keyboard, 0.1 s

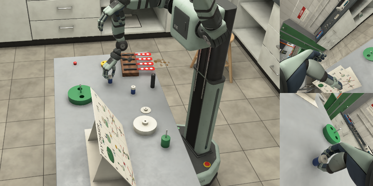R -128 1248 1754, 0 100 0, -77 0 -63, 19, tips 12 21 105, 21 53 106, 5 52 105, -9 34 51. L -99 753 1449, 0 100 0, 90 0 43, 81, tips 13 10 103, 18 -89 104, 3 -89 105, -11 -90 102. Base. Camera 1292, 2 61 79, 100 -4 0

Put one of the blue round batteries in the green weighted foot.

R> a1 r6 s2 x15 ring 0 0 -2
